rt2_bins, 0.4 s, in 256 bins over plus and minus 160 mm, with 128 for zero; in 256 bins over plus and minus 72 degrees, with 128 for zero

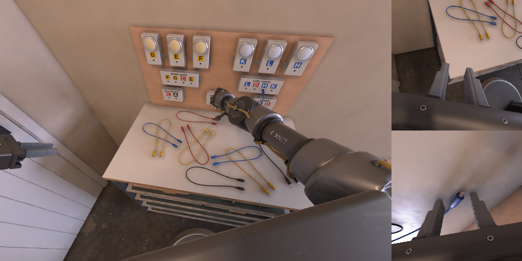R 676 -405 18, 9 -49 -87, 98 18 0, 42. L 488 391 277, 44 -50 -74, -75 -67 0, 25. Base. Head -13 50. Camera 125 -17 687, 63 -14 -77, -22 -98 0

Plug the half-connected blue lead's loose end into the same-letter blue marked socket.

0 128 128 128 128 128 128 255 128 128 128 128 128 128 196 128 128 128 128 128
